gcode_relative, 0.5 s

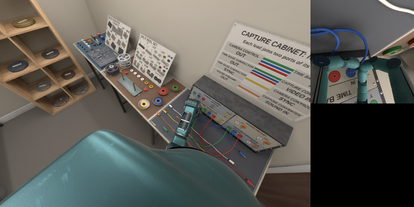R 583 161 911, 59 43 -68, 6 82 57, 3, tips 0 -15 137, 3 2 137, -9 5 135. Base. Camera 80 48 1614, 40 37 -84, 68 -73 0

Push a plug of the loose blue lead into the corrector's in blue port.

G91 G1 X4.3 Y-4.6 Z6.0 A-0.2 B-2.1 C-1.8 S0.6
